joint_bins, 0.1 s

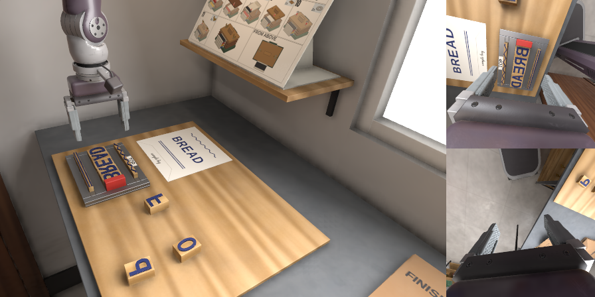R joints -26 27 12 123 0 18 26, 346 -51 287, 0 0 -100, 0 100 0, 94. L joints 83 24 55 104 1 -4 63, 89 431 155, 0 -1 -100, -54 -84 1, 94. Torso joints 889. Base. Camera 569 -28 514, -31 78 -54, 91 40 6

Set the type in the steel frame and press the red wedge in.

done
